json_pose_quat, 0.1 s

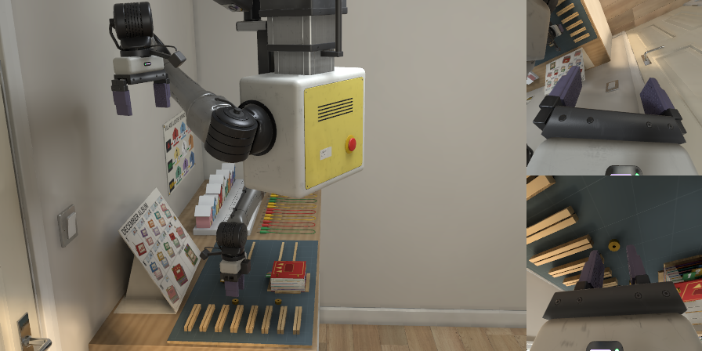R 252 19 59, 0 0 -100, 38 -92 0, 38. L 140 391 671, -3 -1 -100, -1 100 -1, 94. Base. Camera -829 1178 855, 61 -74 -27, -78 -63 -3
{"right": {"position": [0.252, 0.019, 0.059], "rotation": [0.002, 0.981, 0.194, 0.001], "gripper": 0.038}, "left": {"position": [0.140, 0.391, 0.671], "rotation": [0.015, 0.004, -1.000, 0.007], "gripper": 0.094}, "base": [0.000, 0.000, 0.000]}

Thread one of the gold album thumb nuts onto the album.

{"right": {"position": [0.252, 0.019, 0.048], "rotation": [0.002, 0.981, 0.195, 0.001], "gripper": 0.028}}
